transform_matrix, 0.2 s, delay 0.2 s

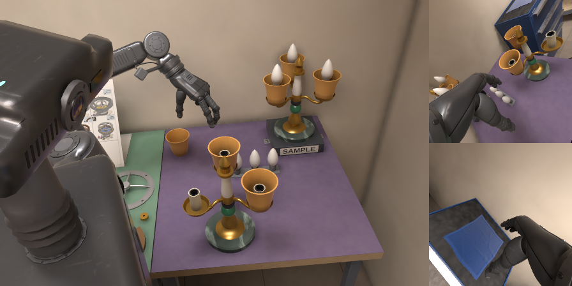R 337 -517 511, 1 0 -100, 100 0 1, 96, tips 15 -12 123, 21 106 124, 4 106 125, -13 107 122, -28 104 102. L 303 493 247, 1 0 -100, -66 75 -1, 94, tips 15 8 124, 24 -101 125, 6 -101 125, -10 -40 66, -21 -39 59. Base. Camera 91 -308 811, 24 74 -62, 93 -37 -8
right matrix: -0.001 1.000 0.005 0.337 1.000 0.001 0.001 -0.517 0.001 0.005 -1.000 0.511; gripper: 0.096; thumb: 0.015 -0.012 0.123; index: 0.021 0.106 0.124; middle: 0.004 0.106 0.125; ring: -0.013 0.107 0.122; little: -0.028 0.104 0.102
left matrix: -0.752 -0.659 0.010 0.303 -0.659 0.752 -0.001 0.493 -0.007 -0.007 -1.000 0.247; gripper: 0.094; thumb: 0.015 0.008 0.124; index: 0.024 -0.101 0.125; middle: 0.006 -0.101 0.125; ring: -0.010 -0.040 0.066; little: -0.021 -0.039 0.059
base: 0.000 0.000 0.000

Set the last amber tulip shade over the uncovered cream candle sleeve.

right matrix: 0.000 1.000 0.004 0.337 1.000 0.000 0.001 -0.517 0.001 0.004 -1.000 0.511
left matrix: -0.814 -0.581 0.005 0.288 -0.581 0.814 0.004 0.583 -0.006 0.000 -1.000 0.190
